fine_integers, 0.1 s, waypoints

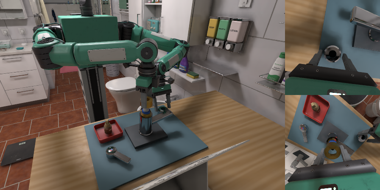R 701 48 187, 0 0 -100, -64 77 0, 49. L 602 211 46, 39 -3 -92, -7 -100 1, 69. Base. Camera 1172 -239 531, -76 43 -49, 49 87 1
70072,4820,18652,-10589,29550,29,4910,60219,21144,4596,30571,-1114,6220,6929,0,0,0

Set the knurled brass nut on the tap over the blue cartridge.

69950,4816,15961,-10600,29567,13,3917,60879,21145,2979,30591,-1206,6221,2929,-14,-41,1
